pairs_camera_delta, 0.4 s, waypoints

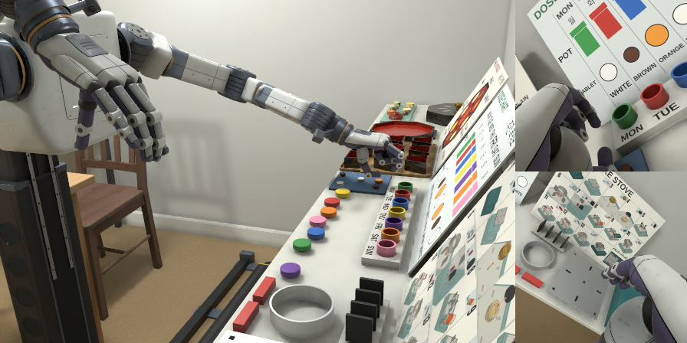R -172 -34 599, 5 94 33, 92 8 -38, 96, tips 15 -12 123, 21 106 124, 4 106 125, -13 107 122, -28 104 102. L 320 9 1181, 45 88 13, -80 34 48, 14, tips 17 -26 106, 17 -67 108, 6 -44 67, -10 -41 60, -22 -40 54. Base. Camera 459, -5 -94 -33

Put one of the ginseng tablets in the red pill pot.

R: position x=+0 y=+0 z=+0 | L: position x=-83 y=-27 z=+95 rotation rx=+7.7 ry=-6.4 rz=+17.9 grip=-1 thumb thumb_x=+0 thumb_y=-1 thumb_z=+0 index index_x=+0 index_y=+0 index_z=+0 middle middle_x=+0 middle_y=+0 middle_z=+8 ring ring_x=+0 ring_y=+1 ring_z=+5 little little_x=+0 little_y=+0 little_z=+4 | base forward=+0 left=+0 turn_left=+0.0
